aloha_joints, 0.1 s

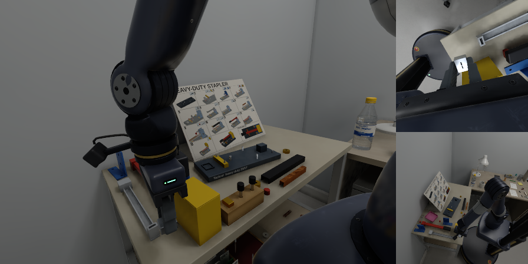R joints -47 35 113 0 31 -50, 289 246 80, 0 0 -100, 99 12 0, 23. Torso joints 537. Camera 24 268 318, 90 -31 -31, -35 -93 -8
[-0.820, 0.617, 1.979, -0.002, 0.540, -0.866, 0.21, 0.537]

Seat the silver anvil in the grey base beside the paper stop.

[-0.770, 0.495, 1.955, -0.003, 0.689, -0.812, 0.00, 0.537]
